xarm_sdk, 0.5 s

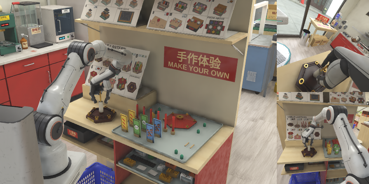R 662 -3 107, -6 0 -100, -18 98 1, 23, tips 21 36 177, 21 98 178, 9 62 105, -14 57 94, -30 55 85. Base. Camera -814 -572 831, 90 21 -39, 22 -97 0
arm.set_servo_cartesian([661.9, -2.7, 106.7, 179.6, -3.5, -169.6])
arm.set_gripper_position(142)
arm.move_thumb(21.4, 35.6, 176.6)
arm.move_index(21.3, 97.6, 178.1)
arm.move_middle(9.3, 61.8, 105.3)
arm.move_ring(-13.8, 57.0, 93.8)
arm.move_little(-30.0, 55.2, 84.5)
base.move(0.0, 0.0, 0.0)

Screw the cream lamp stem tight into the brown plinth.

arm.set_servo_cartesian([661.7, -3.1, 106.4, 179.7, -3.6, -169.6])
arm.set_gripper_position(56)
arm.move_thumb(20.6, 44.6, 176.6)
arm.move_index(21.5, 86.7, 178.3)
arm.move_middle(9.2, 62.0, 104.8)
arm.move_ring(-13.8, 57.1, 94.0)
arm.move_little(-29.7, 55.2, 84.2)
base.move(-0.1, -0.1, 0.0)
